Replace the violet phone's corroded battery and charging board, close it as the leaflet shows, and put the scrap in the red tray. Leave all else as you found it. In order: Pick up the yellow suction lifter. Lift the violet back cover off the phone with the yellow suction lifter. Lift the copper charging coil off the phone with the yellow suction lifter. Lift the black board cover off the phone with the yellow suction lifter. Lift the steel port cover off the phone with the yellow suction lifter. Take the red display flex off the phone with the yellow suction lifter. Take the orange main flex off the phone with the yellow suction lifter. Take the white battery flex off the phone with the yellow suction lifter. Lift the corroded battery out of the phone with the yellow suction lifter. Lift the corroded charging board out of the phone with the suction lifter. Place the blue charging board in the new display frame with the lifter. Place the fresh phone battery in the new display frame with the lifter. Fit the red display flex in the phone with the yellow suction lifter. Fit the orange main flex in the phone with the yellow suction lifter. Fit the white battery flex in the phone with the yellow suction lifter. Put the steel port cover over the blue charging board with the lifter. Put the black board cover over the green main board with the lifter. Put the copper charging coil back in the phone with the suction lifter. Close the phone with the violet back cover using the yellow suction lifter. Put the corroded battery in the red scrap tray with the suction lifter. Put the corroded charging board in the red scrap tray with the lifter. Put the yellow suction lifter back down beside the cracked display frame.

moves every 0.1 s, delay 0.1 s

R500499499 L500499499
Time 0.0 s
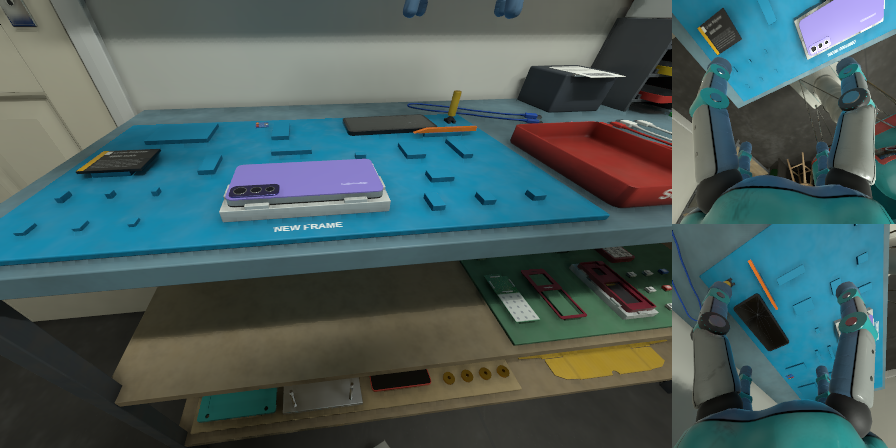C539 R537497352500600501409500458126t500427623i572500623m500572623r428500623e599465321 L455483300500600500591500541126t500573623i573500623m500427623r427500623e398446258 E475540

hold
Re501498499 Le500498500
R501499499e502495499 L501499499e499496500
Re502493498 Le499494499
Re502492498 Le499494500
Re502490498 Le498492499
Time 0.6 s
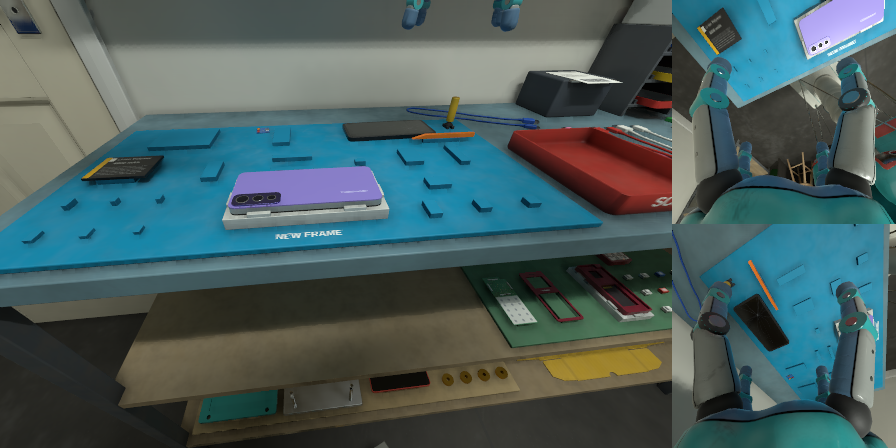C539 R537500352500600501409500458126t500427623i572500623m500572623r428500623e600467321 L455487300500600500591500541126t500573623i573500623m500427623r427500623e398448258 E475540

Re502490498 Le498492499
Re501491498 Le499493499
Re501491498 Le499492499
R500498499e501491498 L500498500e499492499
Re501491498 Le499492499
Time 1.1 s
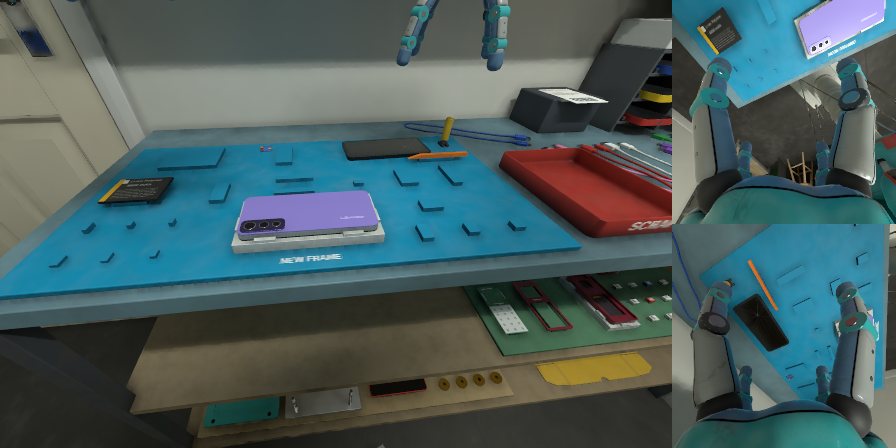C539 R537510352500600501409500458126t500427623i572500623m500572623r428500623e601471320 L455496300500600500591500541126t500573623i573500623m500427623r427500623e397453257 E475540

R500497499e501491498 L500498499e499493499
Re501494498 Le501495499
L501498499
hold
hold
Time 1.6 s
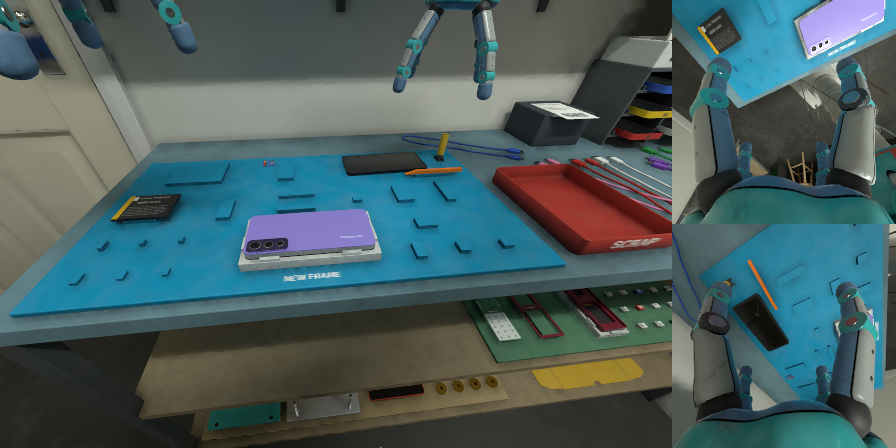C539 R537517353500600501409500458126t500427623i572500623m500572623r428500623e601474319 L455503301500600500591500541126t500573623i573500623m500427623r427500623e397456257 E475540

hold
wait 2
E497493
E492483
E490479
hold
